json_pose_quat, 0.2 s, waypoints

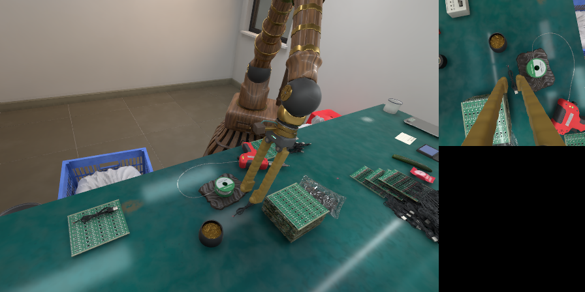R 910 77 78, 17 -18 -97, -73 -69 0, 27. Camera 1416 29 594, -80 -12 -59, -22 97 11
{"arm": {"position": [0.910, 0.077, 0.078], "rotation": [0.048, 0.911, -0.392, 0.114], "gripper": 0.027}}

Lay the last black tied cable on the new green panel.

{"arm": {"position": [0.911, 0.077, 0.075], "rotation": [0.046, 0.918, -0.377, 0.115]}}
